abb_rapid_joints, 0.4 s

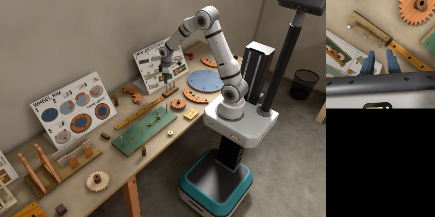R joints 88 28 114 0 37 -38, 80 -477 109, 0 0 -100, 77 64 0, 24. Torso joints 563. Base. Camera 1116 443 1113, -55 -50 -67, -67 74 0
MoveAbsJ [87.7,28.3,114.4,0.2,37.3,-37.6], vmax, fine, tool0;
g_MoveTo 24.4;
Set_torso [563.0];
Set_base [0.0,0.0,0.0];

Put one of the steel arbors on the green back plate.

MoveAbsJ [88.3,32.7,115.6,0.3,31.5,-38.2], vmax, fine, tool0;
g_MoveTo 21.4;
Set_base [0.1,0.1,0.0];
